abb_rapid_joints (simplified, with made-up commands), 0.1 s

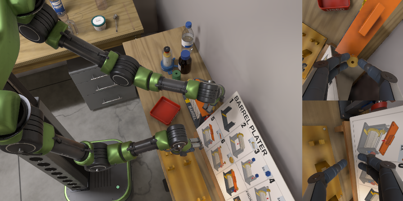R joints -3 16 94 0 -110 -7, 647 -175 122, 63 12 -77, 75 14 64, 23, tips 0 -21 145, 12 20 146, -12 19 147. L joints -24 54 42 -37 -79 -113, 747 -8 186, 0 1 -100, 75 66 0, 18, tips 0 20 145, 12 -14 147, -12 -16 146. Torso joints 787. Base. Camera 492 -590 1356, -2 49 -87, 99 -9 -7
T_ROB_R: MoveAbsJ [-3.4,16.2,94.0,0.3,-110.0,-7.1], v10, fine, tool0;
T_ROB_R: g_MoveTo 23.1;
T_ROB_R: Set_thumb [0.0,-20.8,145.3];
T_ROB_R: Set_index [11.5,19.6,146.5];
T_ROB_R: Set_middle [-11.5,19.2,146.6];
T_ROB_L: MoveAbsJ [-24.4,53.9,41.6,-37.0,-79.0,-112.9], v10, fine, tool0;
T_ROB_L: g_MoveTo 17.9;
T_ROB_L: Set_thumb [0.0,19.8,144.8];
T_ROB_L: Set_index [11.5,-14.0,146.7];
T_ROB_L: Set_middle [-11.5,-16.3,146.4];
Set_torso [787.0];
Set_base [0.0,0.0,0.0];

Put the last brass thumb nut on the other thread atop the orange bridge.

T_ROB_R: g_MoveTo 23.3;
T_ROB_R: Set_thumb [0.0,-21.4,145.8];
T_ROB_R: Set_index [11.5,20.1,147.0];
T_ROB_R: Set_middle [-11.5,19.2,146.5];
T_ROB_L: MoveAbsJ [-24.2,53.7,41.7,-36.3,-78.8,-112.9], v30, fine, tool0;
T_ROB_L: g_MoveTo 3.0;
T_ROB_L: Set_thumb [0.0,12.1,142.1];
T_ROB_L: Set_index [11.5,-6.8,144.0];
T_ROB_L: Set_middle [-11.5,-9.4,144.3];
Set_base [0.1,0.0,0.0];
